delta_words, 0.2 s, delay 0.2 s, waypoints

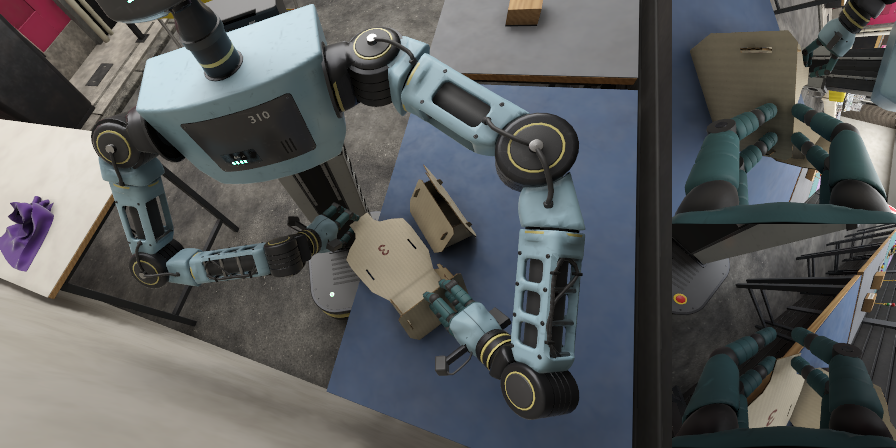R -166 747 380, 46 64 61, 38 -76 52, 15, tips 19 -16 131, 19 16 131, -19 16 131, -19 -16 131. L 25 666 159, -46 54 70, -29 -84 45, 14, tips 19 15 131, 19 -15 131, -19 -15 131, -19 16 131. Base. Camera 768, -23 87 44, 97 25 0

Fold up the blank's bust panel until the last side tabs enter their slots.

R right 11 up 76 near 14 cw 5 close 1t500500500i500500500m500500501r500500500 L down 3 tipaway 0 close 3t500497500i500499500m500500500r500494498 B500500500
